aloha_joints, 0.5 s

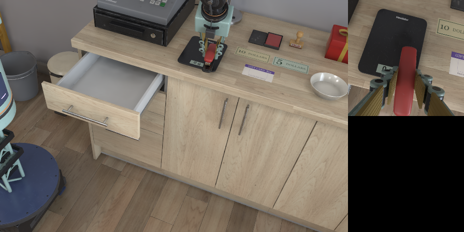R joints -23 49 89 33 40 81, 819 468 1013, -3 37 -93, 99 12 2, 34. Torso joints 221. Camera 1060 -704 1844, -21 67 -71, 93 37 7
[-0.406, 0.850, 1.550, 0.579, 0.697, 1.416, 0.19, 0.221]

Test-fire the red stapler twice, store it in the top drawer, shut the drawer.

[-0.393, 0.757, 1.831, 0.682, 0.613, 1.127, 0.14, 0.221]
